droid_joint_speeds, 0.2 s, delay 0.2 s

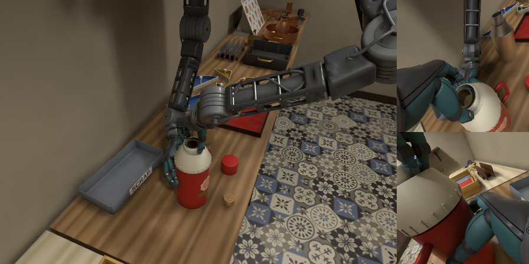R joints 3 -6 -22 41 124 -30 -72, 385 82 109, -3 88 -47, 100 3 1, 96, tips 15 -14 122, 21 103 125, 4 101 126, -12 97 123. L joints 52 45 -95 97 91 -38 -59, 382 101 253, 1 1 -100, 12 99 1, 53, tips 14 -12 124, 24 -80 125, 6 -80 125, -10 -43 57. Torso joints 723. Base. Camera 815 550 802, -55 -55 -63, -72 70 3

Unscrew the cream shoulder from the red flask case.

[0.00, 0.00, 0.00, 0.00, 0.00, 0.00, 0.00, 0.11, 0.000, 0.000, 0.000, 0.000, 0.000, 0.000, 0.000, 0.000, 0.000, 0.000, 0.000, 0.000, -1.09, 0.04, 1.05, 0.36, -1.99, -0.29, 2.23, 0.60, 0.002, 0.005, 0.000, 0.000, -0.005, 0.002, 0.000, -0.007, 0.000, 0.000, 0.000, 0.000, 0.000, 0.000, 0.000, 0.00]
